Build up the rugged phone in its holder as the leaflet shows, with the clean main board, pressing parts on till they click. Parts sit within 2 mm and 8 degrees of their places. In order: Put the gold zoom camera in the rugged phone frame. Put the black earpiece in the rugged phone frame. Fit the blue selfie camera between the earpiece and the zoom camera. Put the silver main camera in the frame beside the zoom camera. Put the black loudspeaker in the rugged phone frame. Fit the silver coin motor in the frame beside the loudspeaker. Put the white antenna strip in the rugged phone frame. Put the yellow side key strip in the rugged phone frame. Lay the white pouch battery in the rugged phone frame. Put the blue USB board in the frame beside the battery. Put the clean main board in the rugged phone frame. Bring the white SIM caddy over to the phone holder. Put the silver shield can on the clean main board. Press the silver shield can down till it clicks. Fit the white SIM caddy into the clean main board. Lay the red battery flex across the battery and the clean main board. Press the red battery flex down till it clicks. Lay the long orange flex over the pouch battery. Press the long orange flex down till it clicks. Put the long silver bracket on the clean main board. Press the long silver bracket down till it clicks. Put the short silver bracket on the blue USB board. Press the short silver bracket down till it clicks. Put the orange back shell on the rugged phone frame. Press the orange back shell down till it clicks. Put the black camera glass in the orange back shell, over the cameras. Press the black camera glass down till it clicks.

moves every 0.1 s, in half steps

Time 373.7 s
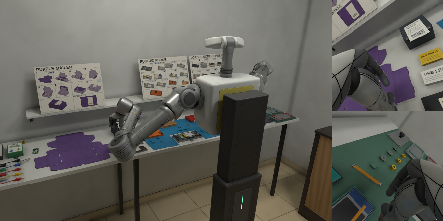C521 R641715791499600499579501562006t517535622i519568624m507547580r489544571e671608726 L432690643500600500566500425005t517465622i519434624m506453580r489456572e455663538

R566504559502524499500
R549504544502518499500
R533504528502512499500
R518502512
hold
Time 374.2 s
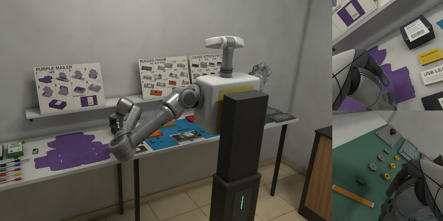C521 R651716800499600499585501552006t517535622i519568624m507547580r489544571e670612727 L432690643500600500566500425005t517465622i519434624m506453580r489456572e455663538

L501498497
hold
hold
hold
R499500498
hold
